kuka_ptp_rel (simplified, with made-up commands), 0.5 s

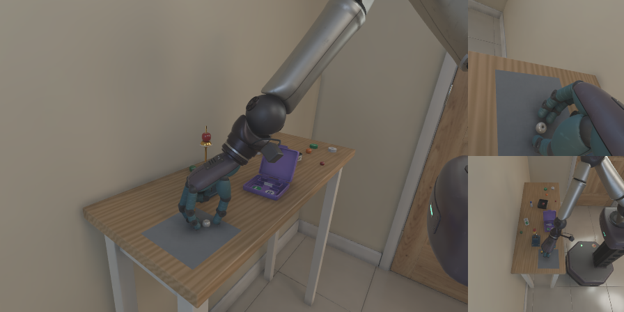R joints 22 53 39 112 33 0 -90, 492 167 15, 0 0 -100, 58 82 0, 25, tips 15 28 124, 24 68 126, 6 68 125, -10 40 66, -21 39 59. Torso joints 715. Base. Camera 189 494 322, 56 -75 -35, -79 -61 5

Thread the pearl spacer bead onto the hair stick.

PTP_REL {A1 -0.03, A2 0.07, A3 -0.16, A4 -0.18, A5 -0.26, A6 0.47, A7 -0.22}
GRIP(16.5)
SET_thumb({thumb_x -0.2, thumb_y 0.7, thumb_z 0.1})
SET_index({index_x 0.0, index_y -4.5, index_z 0.2})
SET_middle({middle_x 0.0, middle_y -3.7, middle_z 0.1})
SET_ring({ring_x 1.0, ring_y -0.3, ring_z 0.8})
